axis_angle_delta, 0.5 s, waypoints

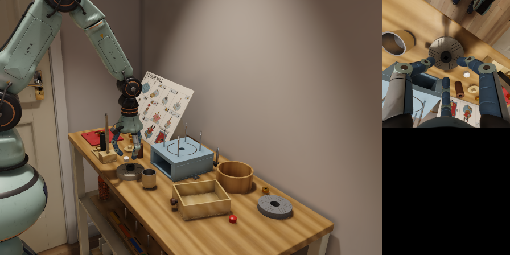R 372 -39 91, 0 0 -100, 1 100 0, 50, tips 0 -33 147, 28 16 146, -29 16 146. Base. Camera -110 -1091 641, 54 76 -36, 82 -56 5

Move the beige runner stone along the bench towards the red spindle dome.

position: 0.1 0.0 -5.3; rotation: -0.01 0.04 -1.00 0.5; gripper: 5.0; thumb: 0.0 0.0 0.0; index: 0.0 0.0 0.0; middle: 0.0 0.0 0.0
